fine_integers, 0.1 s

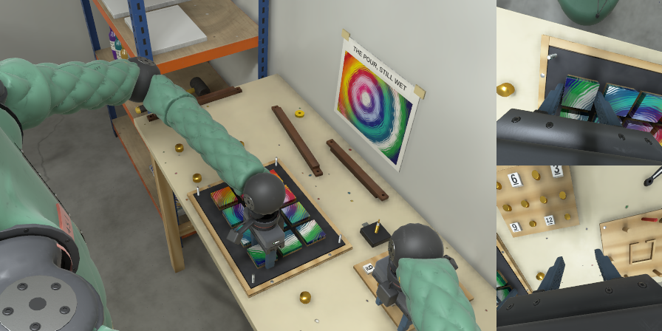R 652 -289 113, 0 0 -100, -6 -100 0, 57. L 546 17 29, 0 0 -100, 6 100 0, 57. Base. Camera 144 -590 1029, 37 61 -70, 85 -52 -1
65210,-28892,11280,-31397,969,-41,5712,54577,1693,2941,-973,-31359,-55,5714,0,0,0

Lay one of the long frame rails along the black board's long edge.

65206,-28868,11287,-31400,966,-42,5712,54593,1668,4114,-971,-31362,-52,5714,0,1,-2
